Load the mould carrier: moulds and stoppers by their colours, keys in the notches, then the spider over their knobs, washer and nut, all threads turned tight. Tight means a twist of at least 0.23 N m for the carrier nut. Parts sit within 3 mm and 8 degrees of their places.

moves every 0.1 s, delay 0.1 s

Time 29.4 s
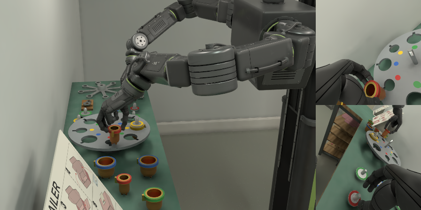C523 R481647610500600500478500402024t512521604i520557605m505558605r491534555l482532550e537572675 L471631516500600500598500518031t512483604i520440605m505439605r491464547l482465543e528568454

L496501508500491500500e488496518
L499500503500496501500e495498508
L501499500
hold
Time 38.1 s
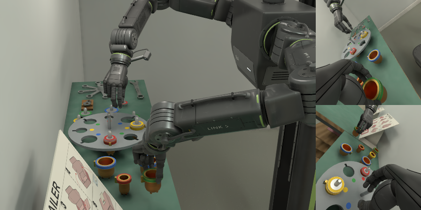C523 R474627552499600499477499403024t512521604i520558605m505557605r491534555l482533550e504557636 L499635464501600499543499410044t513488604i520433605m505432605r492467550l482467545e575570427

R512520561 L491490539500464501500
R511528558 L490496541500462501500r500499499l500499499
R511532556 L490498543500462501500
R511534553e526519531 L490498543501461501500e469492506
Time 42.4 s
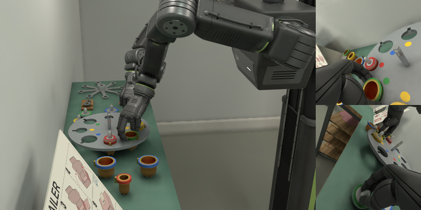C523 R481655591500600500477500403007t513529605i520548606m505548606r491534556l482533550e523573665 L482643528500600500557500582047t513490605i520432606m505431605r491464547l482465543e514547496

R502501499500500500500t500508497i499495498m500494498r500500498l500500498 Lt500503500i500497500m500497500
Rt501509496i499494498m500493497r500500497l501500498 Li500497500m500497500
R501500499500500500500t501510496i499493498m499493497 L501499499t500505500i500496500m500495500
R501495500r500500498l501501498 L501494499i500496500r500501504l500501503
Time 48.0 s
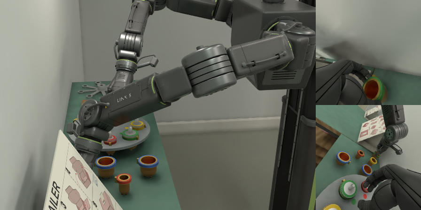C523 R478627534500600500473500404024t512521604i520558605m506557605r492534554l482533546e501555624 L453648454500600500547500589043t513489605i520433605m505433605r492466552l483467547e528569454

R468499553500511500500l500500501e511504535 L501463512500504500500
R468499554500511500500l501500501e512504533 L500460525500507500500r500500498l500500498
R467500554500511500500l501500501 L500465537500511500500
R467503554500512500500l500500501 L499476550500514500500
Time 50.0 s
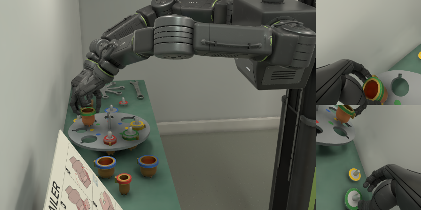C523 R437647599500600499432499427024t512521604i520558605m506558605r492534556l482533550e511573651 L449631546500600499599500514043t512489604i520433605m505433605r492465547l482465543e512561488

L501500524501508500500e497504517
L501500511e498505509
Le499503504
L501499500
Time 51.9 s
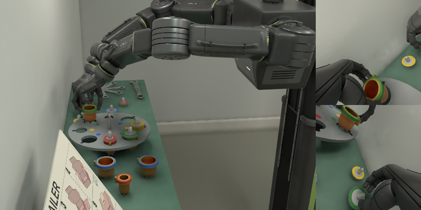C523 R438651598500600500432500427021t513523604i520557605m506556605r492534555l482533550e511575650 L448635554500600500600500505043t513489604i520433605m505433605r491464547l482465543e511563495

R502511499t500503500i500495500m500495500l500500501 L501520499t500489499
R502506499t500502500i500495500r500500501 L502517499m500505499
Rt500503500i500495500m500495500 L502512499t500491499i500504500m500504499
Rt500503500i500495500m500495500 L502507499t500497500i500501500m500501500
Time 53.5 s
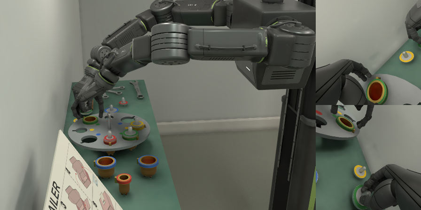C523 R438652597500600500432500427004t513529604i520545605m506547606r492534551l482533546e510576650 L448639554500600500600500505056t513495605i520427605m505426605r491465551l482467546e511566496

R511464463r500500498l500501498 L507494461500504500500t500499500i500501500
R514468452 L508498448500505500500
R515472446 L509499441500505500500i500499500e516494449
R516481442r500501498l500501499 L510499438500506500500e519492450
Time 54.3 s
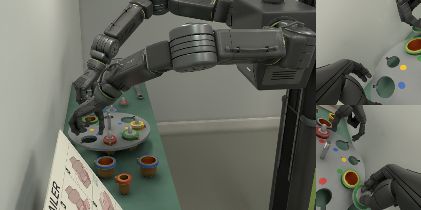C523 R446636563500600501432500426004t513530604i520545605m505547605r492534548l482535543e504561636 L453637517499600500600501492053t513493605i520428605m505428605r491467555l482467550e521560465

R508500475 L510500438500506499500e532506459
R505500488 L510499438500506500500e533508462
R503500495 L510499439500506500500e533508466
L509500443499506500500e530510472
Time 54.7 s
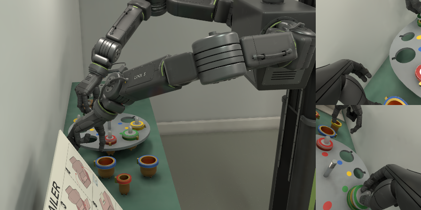C523 R449636555500600500432500426004t513530604i520545605m505547605r491535547l482535543e501561629 L457637494500600501599500484053t513493605i520428605m505428605r491467555l482467550e533561450

L508501449499505500500e526510478
L506505462499504500500
R501499501500501500500 L505508475
L503506487
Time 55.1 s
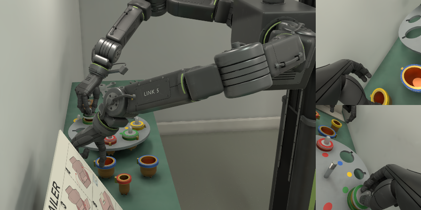C523 R449637554500600500432500426004t513530604i520545605m505547605r491535547l482535543e501561629 L459638477500600500598500478053t513493605i520428605m505428605r491467555l482467550e543564441

hold
L501500500500500500500
hold
L501499501
hold
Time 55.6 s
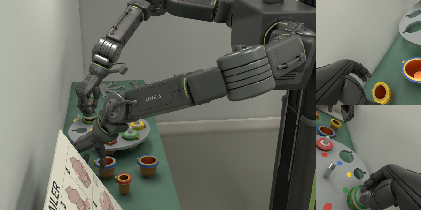C523 R449636554500600500432500427004t513530604i520545605m505547605r491535547l482535543e501561629 L459640475500600500598500478053t513493605i520428605m505428605r491467555l482467550e544565440

hold
L501499501
R501500502 L501499502
L501499503
Rt499509497i499498499m500494497r500501500 L501499503
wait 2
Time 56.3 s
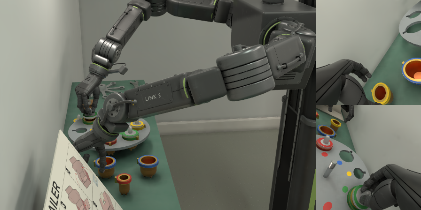C523 R449637555500600500432500427004t513530604i520545605m505547605r491535547l482535543e501561629 L459640475500600500598500478053t513493605i520428605m505428605r491467555l482467550e544565440

hold
R501501500t500511496i499497499m499492496 L501506501
R501504500t501513495i499496499m499491496 L501513502
R500506500t501514495 L501518502
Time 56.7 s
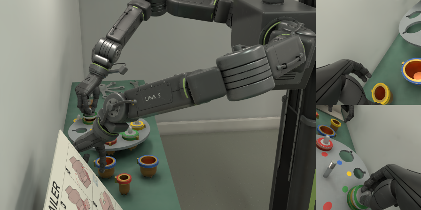C523 R449637555500600500432500427004t512530604i520546605m506548605r491536547l482535543e501561629 L459640475500600500598500478053t513493605i520428605m505428605r491467555l482467550e544565440

R500507500i499495498 L501519501t500498500i500503500m500503500
R501508500i499495498m499490495 L501516501i500501500m500501500
R502509500t500510497i499496499m500493497 L501511501t500493500i500504500m500503500r500499499l500500499
Rt500503499i500499500m500498499 L501506501t500496500i500504500m500504500r500499500l500501500
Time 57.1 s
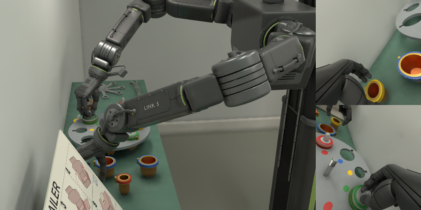C523 R448639554500600500432500427003t513530604i520545605m505547605r491536547l482535543e501562628 L459647475500600500598500478050t513492605i520430605m505430605r491467555l482467550e542569441

Rt500499500i500501500m501501500 Lt500496500i500505500m500505500
R501503501t500499500i500503500m500502500 Lt500496500i500505500m500505500r500500501
R501500501t500501500i500502500m500501500 Li500505500m500505500
R501495501t500499500i500502500m500501500 Lt500500499i500501500m500501500
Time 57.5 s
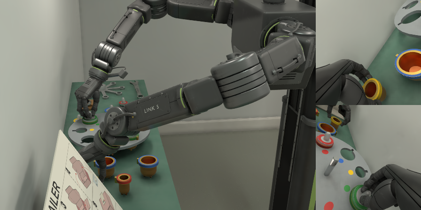C523 R448640554500600500432500427005t513529604i520546605m505548605r491536547l482535543e501563628 L459648475500600500598500478041t513487605i520435605m505434605r491466555l482468550e542570441

R501489501t500496500i500505500m500505500 Lt500494499i500502500m500502499r500500499l500499499
R502480501t499492500i500509500m500509500r500500501l500500501 Lt501487498i499504499m500504498r500500497l501500498
R502475502500501500500t499496500i500505500m500504500r500497503l501498502 Lt501484498i499506499m500506498l501500498
R499479505499506500500t500495500i500506500m500505500r500498505l500499503e503486503 L501499501r500500498l501500498
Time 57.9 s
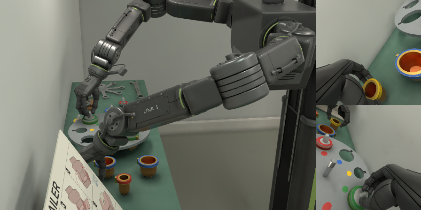C523 R448637554500600500432500427014t513525604i520552605m505553605r491536547l481535543e501561629 L459649475500600500598500478039t513487604i520436605m505435605r491466554l482467549e542570441

R496487510500511500500t500498500r500499503l501498504 L501498501t500490498m500506499r500500498l501500498
R492494516500519501500r500500502l500499505 L501494501r500500498l501500498
R490497522500526500500r500500502 L501487501r500500498l500500498
R488499526500531500500 L500475505500501500500t501490499r500500498l500500498
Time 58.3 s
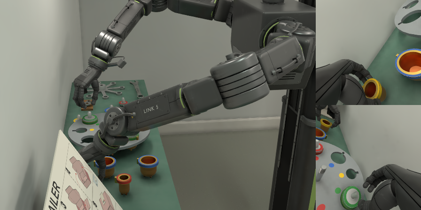C523 R447631557500600500423500436024t513521604i520557605m505558605r491534551l482532547e502557630 L459648475500600500598500478038t513486604i520436605m505435605r492466552l483467547e542569441

R487500528500534500500r500500502 L499465511500502500500e498483502
R486502529500535501500r500500502 L496461523500505500500t501489499r500499498l500499498
R485505530500535501500 L493464535500507500500t501487498i500506499m500506499r500499498
R485514530500535500500r500500502e496509492 L490475547500510500500t501485497i500507499m500507498
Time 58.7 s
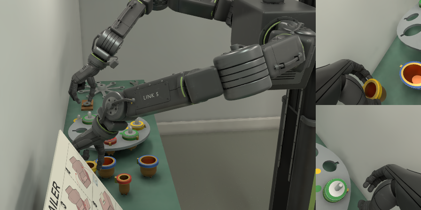C523 R442631567500600500404500471024t512521604i520558605m505558605r491534554l482532550e503556632 L458638479500600500597500476038t513486604i520436605m505436605r492466549l482467545e542564441

R485523529500535500500r500500501e494514487 L488486555500511500500r500499499l500499499
R487531527501532500500e493522486 L487494558500512500500t501485497i499507499r500499499
R489534523501528501500e493533488 L487497560500513500500
R492528518501521501500 L487498560500513500500r500499499l500499500
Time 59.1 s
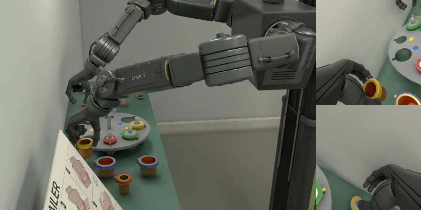C523 R437637576500600499400500509024t512521604i520558605m505558605r491534555l482532550e501561629 L455632494500600500594500465037t513486604i520436605m505436605r492465548l482466543e534561448

R496520512500515500500 L488499560500513500500
R499510507500508500500 L488498560501512501500e471506539
L488499558501512501500e474507540
L489498554501511501500
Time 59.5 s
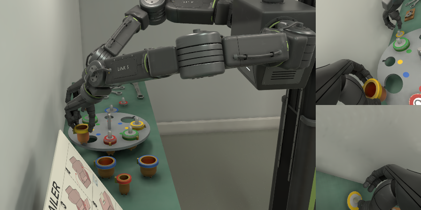C523 R434646582500600500406500533024t512521604i520558605m505558605r491534555l482532550e500568627 L449631515501600499587499450037t513486604i520436605m505436605r492464547l482465543e523563461

L490499548500510501500
R501499500 L493500536500508500500
L496501524500505500500
L499500512
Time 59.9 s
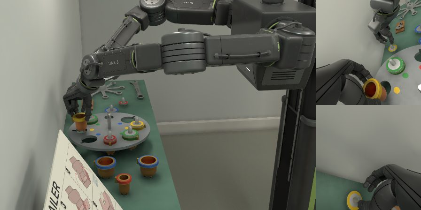C523 R434647582500600500406500535024t512521604i520558605m505558605r491534555l482532550e500569627 L445632536500600500579499438037t513486604i520436605m505436605r492464547l482465543e516566474

L500499505500501501500
hold
hold
hold
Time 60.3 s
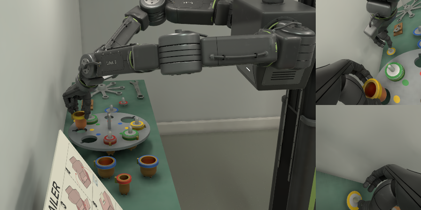C523 R434647582500600500406500535024t512521604i520558605m505558605r491534555l482532550e500569627 L444632539500600500577499436037t513486604i520436605m505436605r492464547l482465543e515567476

hold
L502499499
R501499499 L502499498
hold
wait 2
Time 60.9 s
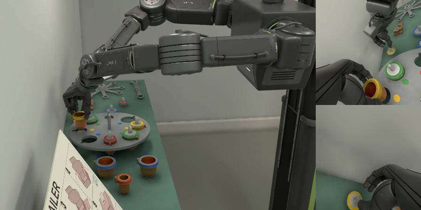C523 R434647582500600500406500535024t512521604i520558605m505558605r491534555l482532550e500569627 L444632539500600500577500436037t513486604i520436605m505436605r492464547l482465543e515567476

R503506500 L502500500
R504512500t500502500i500499500m500498500 L502503500t501487498m500507499
R504517500i500501500m500499500 L502510500t501488498i499506499m500506499
R502518500t501506499i500498500m500497499r500500498l501501499 L502516500t501489498
R501515500t500503500i500497500m500496500r500501500l501500501 L502520500
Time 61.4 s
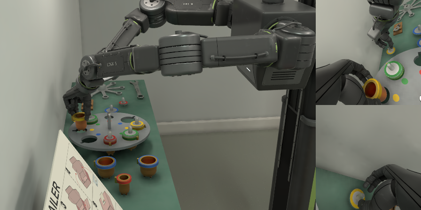C523 R434651582500600500406500535022t513522604i520557605m505557605r491534555l482532550e500571626 L444634539500600500577500436038t513486604i520436605m505435605r492464547l482465543e515568476

R501512500t500503501r500500501 L502520500t501490498i499505499e498513505
R501506500i500497501m500497501r500500501l500500501 L502518500t501490499e498509506
Rt500503500i500497500m500496500 L502514500t501492499i500504499m500504499
Rt500505500i500496500m500495500 Lt500498500i500502500m500501500
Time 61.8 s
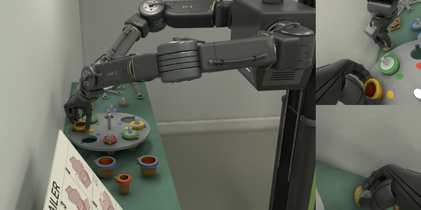C523 R434655582500600500406500535016t513526604i520555605m505553605r492534556l482533550e500574625 L444640539500600500577500436038t513486604i520436605m505435605r492464547l482465543e515571477

Rt500505500i500495500m500495500 L501503500t500501500i500499500m500499500
Rt500505500i500496500m500495500 Lt500501500i500499500m500499500
Rt500506500i500495500m500501500 Lt500502500i500498500m500498500
Rt500501499i500495500 Lt500502500i500497500m500497500
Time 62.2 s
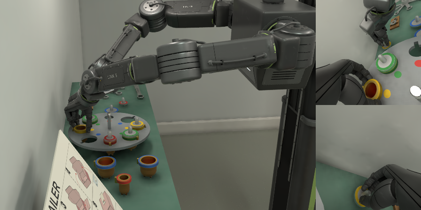C523 R434655582500600500406500535007t513529605i520549605m505549606r492534556l482533550e500574625 L444643539500600500577500436041t513487604i520435605m505434605r492464547l482465543e515572478

Ri500495500 Lt500502500m500497500
Rt500506498i499499499m500495498
R502500500t501512497i499498498m500494498r500500498l500500498 L501499500t500503500i500498500m500496500
R502495500t501514496i499497498m500494498l501500498 L502494500i500498500m500496500r500502502l501502502
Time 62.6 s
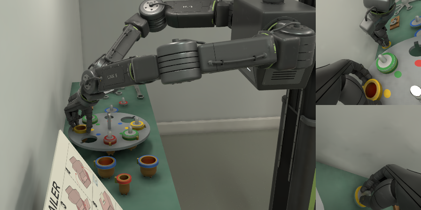C523 R434655582500600500406500535006t513530605i520546606m505550605r492534556l482533550e500574625 L444643539500600500577500436045t513489604i520432605m505432605r492464547l482465543e515572478

R502487500500499500500t501512496r500500497l501500498 L502488499i500498500m500496500r500502505l500501502
R502473495500498500500i499495498m500493497l501500498e500483502 L503478496m501500500r500500504l500501505
R504461488500496500500t501510497r500500498 L506470491t500502500i500497500m500499500r500500503l500501504
R507454476500492500500 L513471481501501500500t500508500i500492500m500494500l500500502
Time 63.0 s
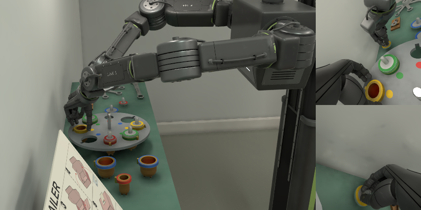C523 R434653582500600500406500534003t513532604i520547605m505550606r492534553l483533548e500571626 L444641538500600500577500436050t513492604i520430605m505428605r492466550l482466545e515570477

R509453465500488500500r500500498l500500498 L519478470r500500502l500500501
R511458455500485500500e499478486 L524487459500502500500r500500502l500500501
R512464448500482500500e498481479 L527494452500502500500
R514476444500481500500i499496499r500500498l500501498e497489473 L529499448500502500500r500500502l501500501e530497456
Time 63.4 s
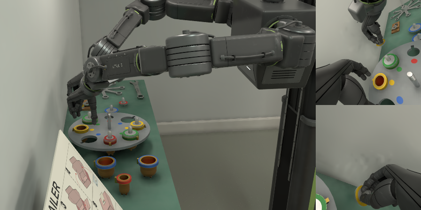C523 R437635571500600500402500521003t513532605i520546605m505549606r492534551l482533546e500562624 L450631529500600500576500436064t513499605i520423605m505422605r492465553l482467548e520565466

R515488441500480500500e496497470 L530500448500502499500e533500459
R514504443500480500500e495507467 L530502449500503499500r500501501e535502462
R513516449500482500500r500501499l500501499e496515468 L529506451l500500501
R510519462499486500500e497517475 L524515459
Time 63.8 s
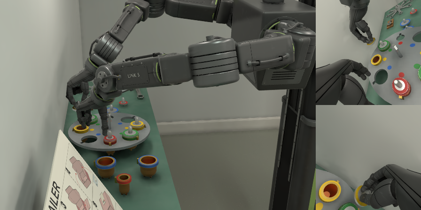C523 R441630550500600500400500497003t513532605i520547605m505549606r492534549l482534544e499560614 L460631510500600500575501433065t513500604i520422605m505422605r492466555l482467549e532564450

R507517475499491500500e498515481 L519521469500501499500
R504510488 L512521482
Rr500501499 L507516492499501500500
L503509498
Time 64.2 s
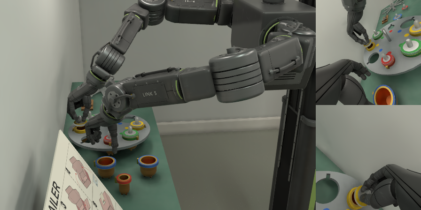C523 R444636538500600500401500484003t513532605i520547605m505549606r492534548l482535543e498564607 L467637498500600501574500432065t513500604i520422605m505422605r492466555l482467550e541567442

hold
L501500500500500500500
hold
hold
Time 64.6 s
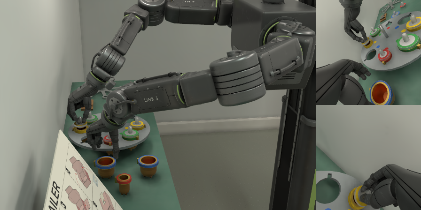C523 R444637538500600500401500484003t513532605i520547605m505549606r492535547l482535543e498565607 L467640497500600500573500432065t513500604i520422605m505422605r492466555l482467550e541569442

hold
hold
R501499502 L501499503
hold
hold
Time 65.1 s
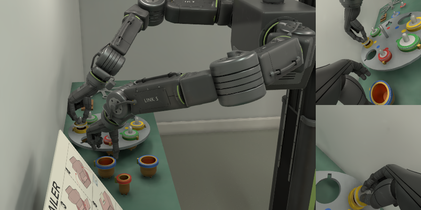C523 R444637538500600500401500484003t513532605i520547605m505549606r492535547l482535543e498565607 L467640497500600500573500432065t513500604i520422605m505422605r492466555l482467550e541569442

hold
hold
R501501502t501514495i498494498m499491496r499501500 L501506501
R501504502t501515494i498494497m499490495 L500513501
R501507501 L500518501
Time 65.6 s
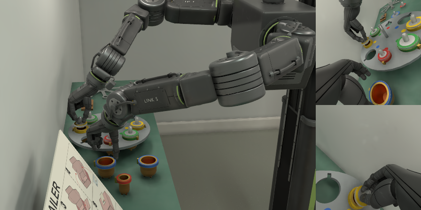C523 R444637539500600500401500484003t513532605i520546605m505549606r492535547l482535543e498565607 L467640497500600500573500432065t513500604i520422605m505422605r492466555l482467550e541569442

R501508501 L500518501t500497500i500504500m500503500
R501509501 L501514501i500502500m500501500
R501511501t500511496i499496499m500493497 L501511501t500492501i500504501m500504500r500500499l500500499
Rt500504499i500499500m500498500 Lt500496500i500505500m500504500r499500500l500501500
